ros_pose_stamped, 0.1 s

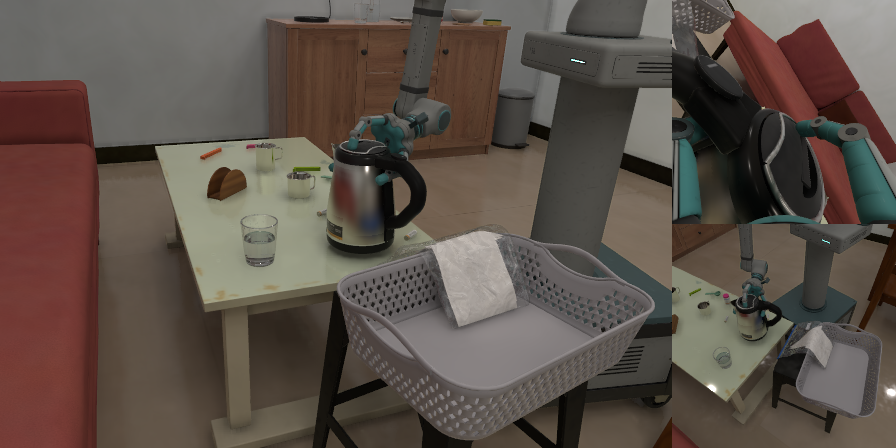R 570 3 631, 81 55 -21, 58 -71 39, 110, tips 0 -81 178, 25 14 174, -67 52 176. Camera 838 1184 988, -17 -90 -39, -98 18 3
pose: {position: {x: 0.5702, y: 0.0026, z: 0.6314}, orientation: {x: -0.682, y: -0.373, z: -0.626, w: 0.059}}
gripper: {position: 0.1103}
thumb: {thumb_x: 0.0000, thumb_y: -0.0810, thumb_z: 0.1777}
index: {index_x: 0.0251, index_y: 0.0138, index_z: 0.1743}
middle: {middle_x: -0.0672, middle_y: 0.0524, middle_z: 0.1760}

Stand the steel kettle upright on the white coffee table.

pose: {position: {x: 0.5702, y: 0.0026, z: 0.6310}, orientation: {x: -0.681, y: -0.376, z: -0.626, w: 0.056}}
gripper: {position: 0.0956}
thumb: {thumb_x: 0.0000, thumb_y: -0.0502, thumb_z: 0.1767}
index: {index_x: 0.0106, index_y: 0.0064, index_z: 0.1671}
middle: {middle_x: -0.0342, middle_y: 0.0195, middle_z: 0.1747}
